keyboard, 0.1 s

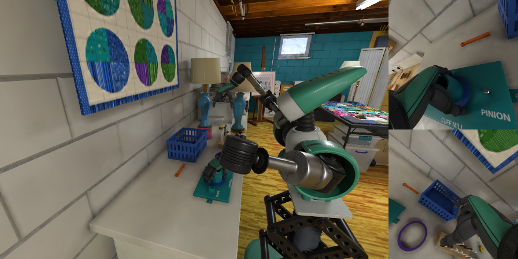R 166 218 1025, 0 100 0, -96 0 29, 63, tips 15 -7 124, 15 99 125, 6 43 75, -10 40 67, -22 39 60. L 101 521 745, -3 100 -1, 97 3 23, 86, tips 15 3 124, 21 -98 125, 4 -99 125, -12 -94 122, -27 -95 107. Base. Camera 548, 0 34 94, 100 1 0

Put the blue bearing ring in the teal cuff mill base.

R> a7 f6 s5 x15 thumb 0 3 -1 index 0 -5 -5 L> z2 index 0 -1 0 middle 0 -1 0 ring 0 -1 0 little 0 -1 -1
